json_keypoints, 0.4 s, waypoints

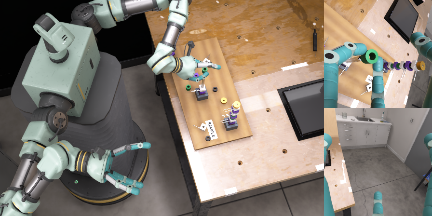R 419 -372 563, 100 3 -7, 0 -94 -35, 142, tips 0 -82 147, 71 41 147, -71 41 147. L 528 171 255, 70 35 -62, 66 2 76, 50, tips 0 62 147, 25 -15 146, -7 -4 147. Camera 583 -677 1749, -12 40 -91, 97 23 -2
{"right": {"points": [299.8, -376.1, 571.2, 419.2, -296.4, 590.6, 419.8, -448.5, 534.6], "thumb": [0.0, -81.8, 146.7], "index": [70.7, 40.8, 146.7], "middle": [-70.7, 40.8, 146.7]}, "left": {"points": [443.7, 128.6, 329.1, 550.9, 171.2, 281.1, 505.3, 170.0, 228.5], "thumb": [0.0, 61.9, 146.7], "index": [24.6, -14.6, 146.0], "middle": [-6.8, -4.2, 146.6]}}

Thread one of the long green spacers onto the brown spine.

{"right": {"points": [300.1, -375.6, 571.2, 419.6, -296.1, 590.5, 419.9, -448.3, 534.6]}, "left": {"points": [444.1, 129.6, 249.2, 546.2, 171.6, 194.7, 509.9, 170.6, 153.6], "thumb": [0.0, 61.7, 146.1], "index": [20.0, -13.1, 144.5], "middle": [-3.4, -5.1, 145.8]}}
